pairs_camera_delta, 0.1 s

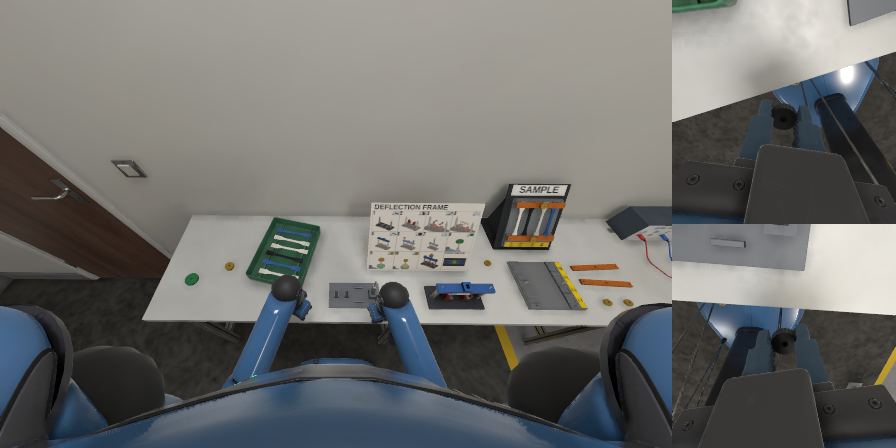R 151 322 775, 0 59 81, 97 -20 14, 24. L -127 302 771, 1 59 81, 87 40 -30, 24. Base. Head 0 54. Camera 896, 0 -59 -81

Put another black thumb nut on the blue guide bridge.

R: position x=+0 y=+0 z=+0 grip=-24 | L: position x=+0 y=+0 z=+0 grip=-24 | base forward=-19 left=-39 turn_left=+0.0
